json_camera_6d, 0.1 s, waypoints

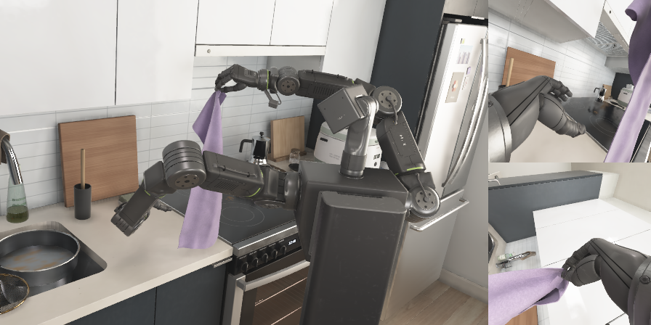R -72 -219 1421, -82 35 45, -57 -51 -64, 0, tips 13 34 104, 17 46 106, 4 44 105, -11 39 102, -23 41 92. L -247 118 1494, 61 20 76, 47 69 -56, 57, tips 12 -5 105, 18 -74 106, 3 -74 106, -11 -74 103, -24 -75 91. Camera 1739, 11 -94 -33
{"right": {"position": [-0.072, -0.219, 1.421], "rotation": [-0.008, 0.784, -0.621, -0.569, -0.514, -0.642], "gripper": 0.000, "thumb": [0.013, 0.034, 0.104], "index": [0.017, 0.046, 0.106], "middle": [0.004, 0.044, 0.105], "ring": [-0.011, 0.039, 0.102], "little": [-0.023, 0.041, 0.092]}, "left": {"position": [-0.247, 0.118, 1.494], "rotation": [0.639, -0.698, -0.325, 0.468, 0.687, -0.556], "gripper": 0.057, "thumb": [0.012, -0.005, 0.105], "index": [0.018, -0.074, 0.106], "middle": [0.003, -0.074, 0.106], "ring": [-0.011, -0.074, 0.103], "little": [-0.024, -0.075, 0.091]}}

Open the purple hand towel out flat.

{"right": {"position": [-0.072, -0.219, 1.421], "rotation": [-0.008, 0.784, -0.621, -0.569, -0.514, -0.642], "gripper": 0.000, "thumb": [0.014, 0.042, 0.101], "index": [0.017, 0.040, 0.104], "middle": [0.003, 0.042, 0.104], "ring": [-0.011, 0.040, 0.102], "little": [-0.023, 0.043, 0.092]}, "left": {"position": [-0.241, 0.163, 1.490], "rotation": [0.571, -0.788, -0.228, 0.550, 0.574, -0.607], "gripper": 0.058, "thumb": [0.012, -0.005, 0.105], "index": [0.019, -0.075, 0.106], "middle": [0.003, -0.074, 0.106], "ring": [-0.011, -0.073, 0.102], "little": [-0.024, -0.075, 0.091]}}
